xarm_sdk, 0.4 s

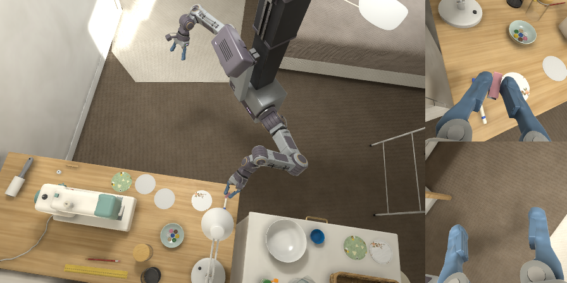R 289 -351 287, 45 18 -87, 29 -96 -5, 72. L 428 424 226, 75 30 -59, 38 -93 0, 10. Base. Camera 652 582 1570, -20 -29 -93, -87 50 3
right.set_servo_cartesian([289.0, -350.9, 286.6, -176.9, -28.9, 15.1])
right.set_gripper_position(850)
left.set_servo_cartesian([428.4, 424.0, 226.3, -179.8, -53.7, 22.0])
left.set_gripper_position(118)
base.move(0.0, 0.0, 0.0)

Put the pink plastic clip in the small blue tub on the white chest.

right.set_servo_cartesian([289.5, -350.8, 286.7, -176.9, -28.9, 15.1])
left.set_servo_cartesian([428.8, 424.1, 226.5, -179.8, -53.7, 22.0])
left.set_gripper_position(85)
base.move(-102.0, 81.0, 0.0)
